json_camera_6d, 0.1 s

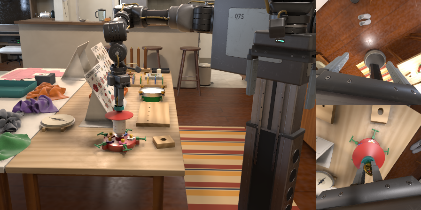R -162 -13 1321, -2 95 31, 58 26 -77, 19. L 236 -19 617, -2 95 31, -69 -23 69, 110. Base. Camera 597, 2 -95 -31
{"right": {"position": [-0.162, -0.013, 1.321], "rotation": [0.814, -0.164, 0.558, 0.581, 0.263, -0.770], "gripper": 0.019}, "left": {"position": [0.236, -0.019, 0.617], "rotation": [-0.724, 0.201, -0.660, -0.690, -0.233, 0.685], "gripper": 0.110}, "base": [0.000, 0.000, 0.000]}

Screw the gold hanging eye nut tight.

{"right": {"position": [-0.163, -0.012, 1.320], "rotation": [0.958, -0.072, 0.276, 0.285, 0.303, -0.910], "gripper": 0.000}, "left": {"position": [0.235, -0.019, 0.617], "rotation": [-0.724, 0.201, -0.660, -0.690, -0.233, 0.685], "gripper": 0.110}, "base": [0.000, 0.000, 0.000]}
